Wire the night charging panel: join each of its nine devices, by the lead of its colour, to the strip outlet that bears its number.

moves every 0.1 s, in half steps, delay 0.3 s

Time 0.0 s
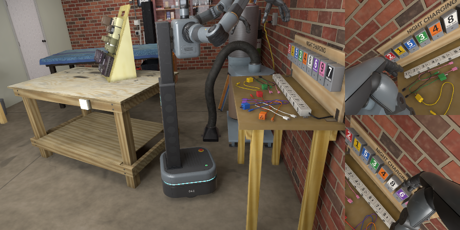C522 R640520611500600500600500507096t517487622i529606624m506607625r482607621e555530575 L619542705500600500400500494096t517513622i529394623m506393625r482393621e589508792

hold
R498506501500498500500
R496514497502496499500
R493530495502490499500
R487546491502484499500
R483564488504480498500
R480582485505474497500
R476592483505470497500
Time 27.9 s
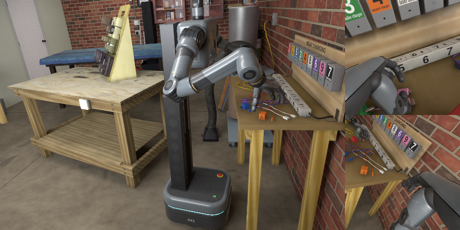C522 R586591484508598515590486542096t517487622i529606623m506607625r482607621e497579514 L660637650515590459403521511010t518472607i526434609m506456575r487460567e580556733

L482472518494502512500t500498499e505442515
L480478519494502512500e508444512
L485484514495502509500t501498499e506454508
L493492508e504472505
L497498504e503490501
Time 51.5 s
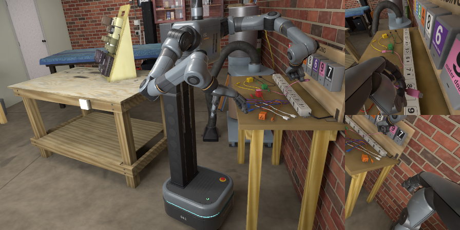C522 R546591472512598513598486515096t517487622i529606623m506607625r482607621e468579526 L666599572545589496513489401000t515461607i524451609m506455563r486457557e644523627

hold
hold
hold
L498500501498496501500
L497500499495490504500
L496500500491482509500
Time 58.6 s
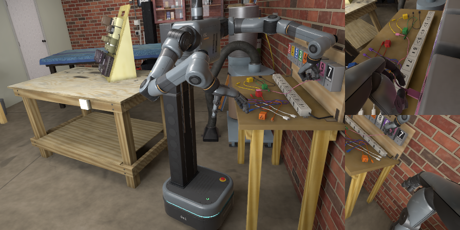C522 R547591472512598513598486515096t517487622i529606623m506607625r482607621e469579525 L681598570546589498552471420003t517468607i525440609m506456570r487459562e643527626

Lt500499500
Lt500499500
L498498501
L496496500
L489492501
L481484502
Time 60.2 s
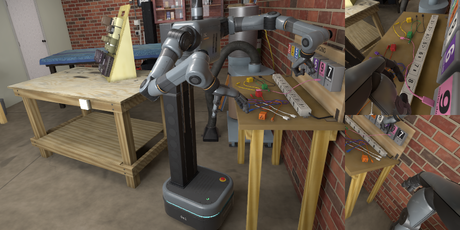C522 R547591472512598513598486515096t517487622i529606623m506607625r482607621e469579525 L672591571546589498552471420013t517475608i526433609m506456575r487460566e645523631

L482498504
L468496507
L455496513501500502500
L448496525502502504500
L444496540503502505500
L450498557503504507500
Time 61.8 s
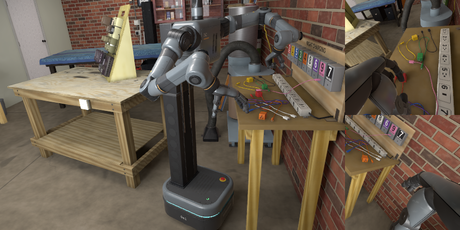C522 R547591472512598513598486515096t517487622i529606623m506607625r482607621e469579525 L650590615532595502547486413013t517475608i526433609m506456575r487460566e645517669

L488500608508506512500
L487500606508506512500
L487500606507506510500
L487500606507506510500
L486500609508506512500
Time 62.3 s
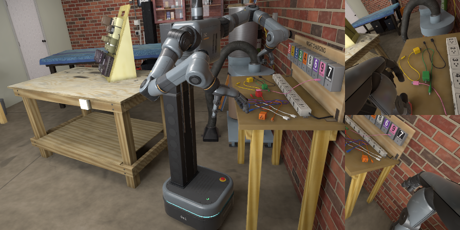C522 R547591472512598513598486515096t517487622i529606623m506607625r482607621e469579525 L645590648521597507543497410013t517475608i526433609m506456575r487460566e630511697

L486500609508506512500
L487500606507506510500
L487500602507506510500e418484537
L487500597509506509500e424490530
L491500582506504508500e438488519
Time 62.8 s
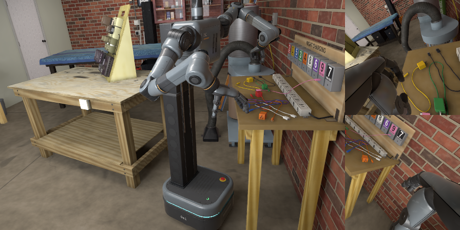C522 R547591472512598513598486515096t517487622i529606623m506607625r482607621e469579525 L642591674513599511538505407013t517475608i526433609m506456575r487460566e612506711

L493500568505504506500
L496498546504502505500
L495500527504502503500
L497500512
hold
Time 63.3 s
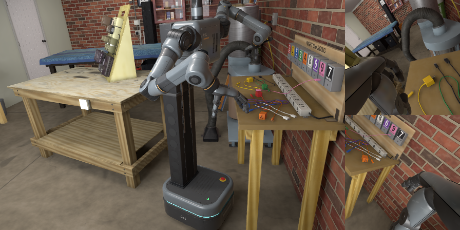C522 R547591472512598513598486515096t517487622i529606623m506607625r482607621e469579525 L639591697506599516532513406013t517475608i526433609m506456575r487460566e593501717

hold
L502500499
hold
Rm500499500
Rm500485500r501492501
Rm500453486r503463497
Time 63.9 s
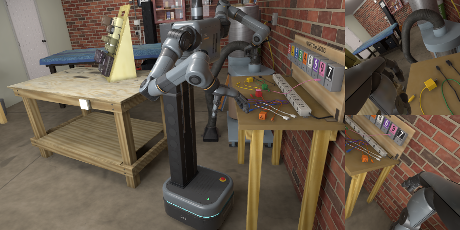C522 R547591472512598513598486515096t517487622i529606623m506607625r482607621e469579525 L639591699506598517532514406013t517475608i526433609m506456575r487460566e591500718

Ri500499500m500444466r505438472
Rm500456454r504445451
Rm500480464r502470454
hold
Rm500499494r500499492
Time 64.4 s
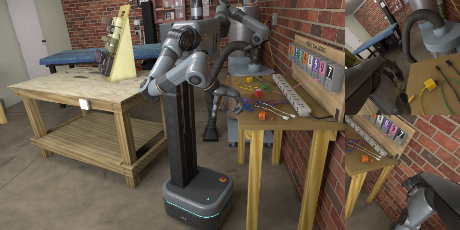C522 R547591472512598513598486515076t517487622i529605624m506555603r486556608e469579525 L639591699506598517532514406013t517475608i526433609m506456575r487460566e591500718

Rm500500498r500500495
Rt500505502i499490502r500501495
Rt500511502i498484500
Ri499485498
Rt500511500i499488492
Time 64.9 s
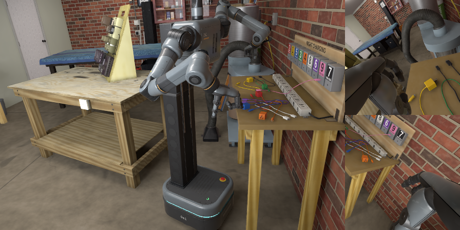C522 R547591472512598513598486515071t517487622i529605624m506544575r487540569e469579525 L639591699506598517532514406013t517475608i526433609m506456575r487460566e591500718

Rt500510496i499489486
Rt500510491i499489487
Rt500512485i499490492
Rt500511487i499490497
Rt500511492i499495500
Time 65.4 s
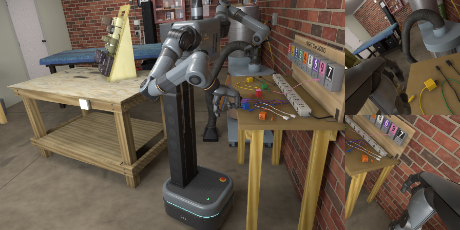C522 R547591472512598513598486515038t517506621i527578612m506544575r487541566e469579525 L639591699506598517532514406013t517475608i526433609m506456575r487460566e591500718

Rt500510497i499495500
Rt500503499i499495499m500500499
Rt501510497i499486494m500500497r500500498
Rt500501500i500499500m500500499r500500501
Rt500502500i500503501m500500501r500500501
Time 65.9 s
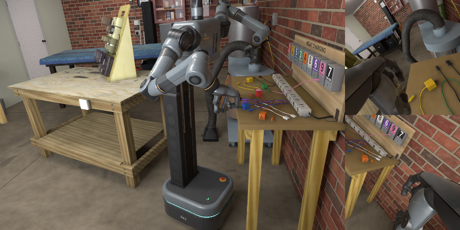C522 R547591472512598513598486515019t517521608i526569609m506544575r487541566e469579525 L639591699506598517532514406013t517475608i526433609m506456575r487460566e591500718

hold
Ri500503501m500500501
hold
hold
B500500503
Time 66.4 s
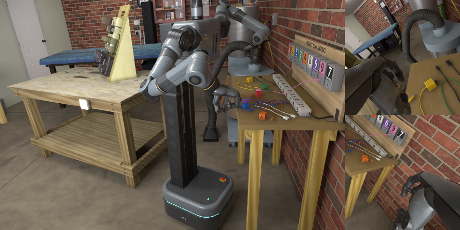C522 R547591472512598513598486515015t517524607i526567609m506544575r487541567e469579525 L639591699506598517532514406013t517475608i526433609m506456575r487460566e591500718

B500500513
B500500529
R503500501 L499500503 B500500545
B500500557
R504498503 B500500566
L499500503500498500500 B500500571
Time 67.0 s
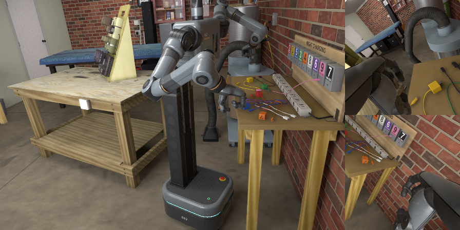C522 R555591473511598513597486520015t517524607i526567609m506544575r487541567e472579524 L634590705505598517537514408013t517475608i526433609m506456575r487460566e587500720

B500500574
R500500500 L498500501 B500500573
B500500569
B500500561
B500500551
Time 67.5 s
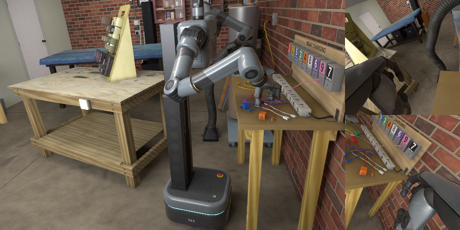C522 R592591486508598516589486544015t517524607i526567609m506544575r487541567e498579513 L609591730500598518560514421013t517475608i526433609m506456575r487460566e561500732

B500500538
R496500497 L501498497 B500500524
L503498496 B499500509
R498500496 L503500496500502500500 B490500501
B475500499
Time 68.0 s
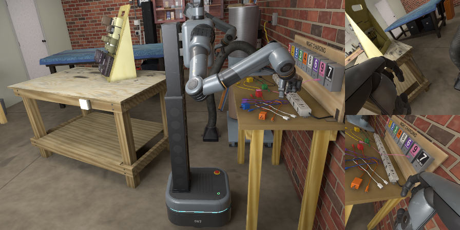C522 R617590502504599517578486561015t517524607i526568609m506544575r487541567e523579510 L585591745496598517574514435013t517475608i526433609m506456575r487460566e535500737

B461500500
B453500500
R486494502 B453500500
B462500501
B479500501
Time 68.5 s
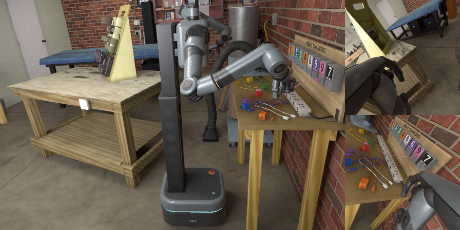C522 R606591503504598517578487561015t517524607i526568609m506544575r487541567e514579511 L574591746496598517574515434013t517475608i526433609m506456575r487460566e526500738

B494500503
B501500510
B502500522
R499498503 B501500535
L488498503 B499500546
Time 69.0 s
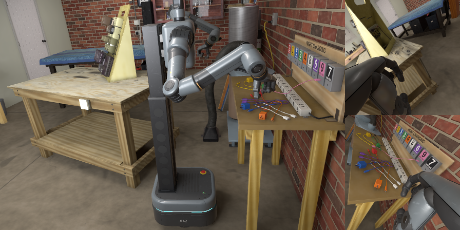C522 R593591506504598517577486562015t517524607i526568609m506544575r487541567e499579513 L559591748496598517574514435013t517475608i526433609m506456575r487460566e508500740

B499500554
R501500502 B500500561
B500500568
L503500501 B500500573
L496500502500498500500 B500500577
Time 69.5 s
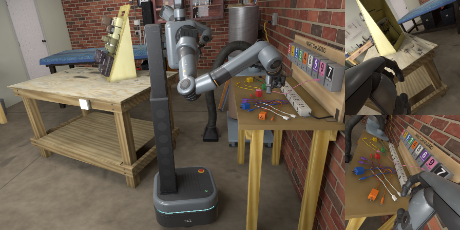C522 R609590522502598517567486573015t517524607i526568609m506544575r487541567e513579514 L539590756494598516583514447013t517475608i526433609m506456575r487460566e493500740

R496498502 B500500579
B500500580
B500500578
B500500575
B500500570
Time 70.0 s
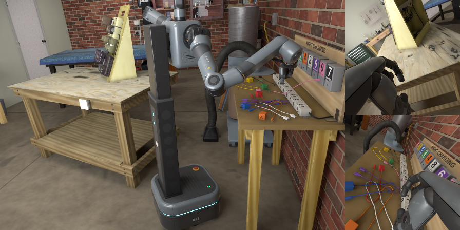C522 R634591557497598517544486589015t517524607i526568609m506544575r487541567e543579522 L501591762489598514595514473013t517475608i526433609m506456575r487460566e462500734

L500500500 B500500563
L500500500 B500500555
B500500546
R501500497 B500500536
B500500525
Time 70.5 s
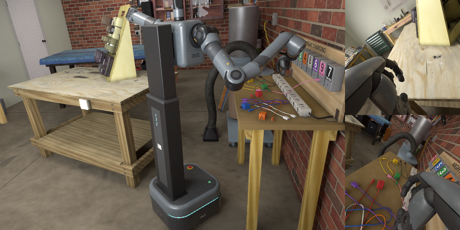C522 R647591594492598515519486597015t517524607i526568609m506544575r487541567e569579537 L465591757486598511599514499013t517475608i526433609m506456575r487460566e434500720

L503500501 B500500513
R500500496 L504500500500502500500
hold
hold
hold
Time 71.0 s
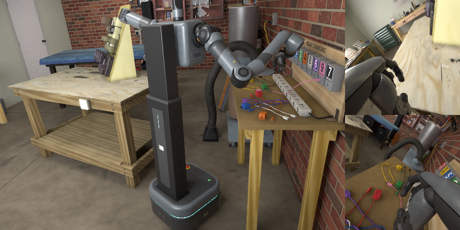C522 R650591609491598515509486599015t517524607i526568609m506544575r487541567e579579546 L452591753485598509599514508013t517475608i526433609m506456575r487460566e422500711

hold
hold
R499504507501502502500
R499510516502502504500
R500518531501504506500
R499526545503506510500
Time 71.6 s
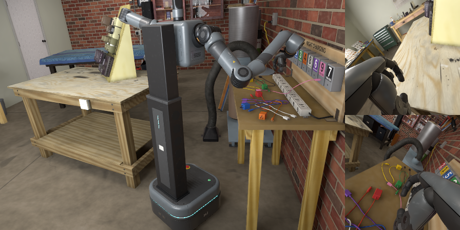C522 R650591608491598515509486599015t517524607i526568609m506544575r487541567e579579546 L452591753485598509599514508013t517475608i526433609m506456575r487460566e423500711

R498536561504510513500
R498544574503512516500
R497550581503514516500
R497552586506514517500
R497552586506514517500
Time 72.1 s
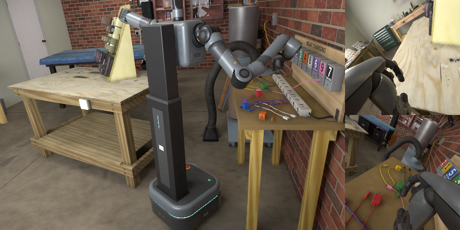C522 R649596618484597517516485598015t517524607i526568609m506544575r487541567e580581550 L452591753485598509599514508013t517475608i526433609m506456575r487460566e423500711

R497552586504514518500
R497552581503512516500
R499554576504510513500
R498552565505510511500
R499550554503508507500
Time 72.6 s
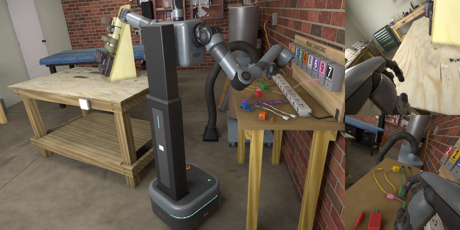C522 R648612644468592524531486594015t517524607i526568609m506544575r487541567e584588564 L452591753485598509599514508013t517475608i526433609m506456575r487460566e423500711

R501542539503506505500
R502532528
R501522515
R502514508
R500506504500500500500
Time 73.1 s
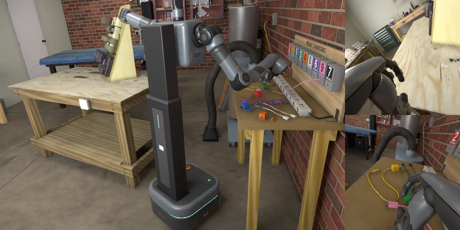C522 R647623659462588529539486591015t517524607i526568609m506544575r487541567e585591572 L452591753485598509599514508013t517475608i526433609m506456575r487460566e423500711

hold
hold
hold
R497504504493506499500
R494510510486512498500
R490514516480518496500
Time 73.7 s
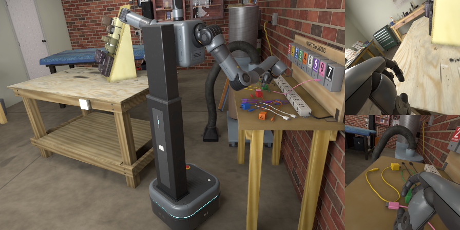C522 R648627661462588529539486591015t517524607i526568609m506544575r487541567e585592574 L452591753485598509599514508013t517475608i526433609m506456575r487460566e423500711

R487518520475522494500
R487520520471522496500
R487520520473522495500
R492518515480516496500
R495516509489510496500
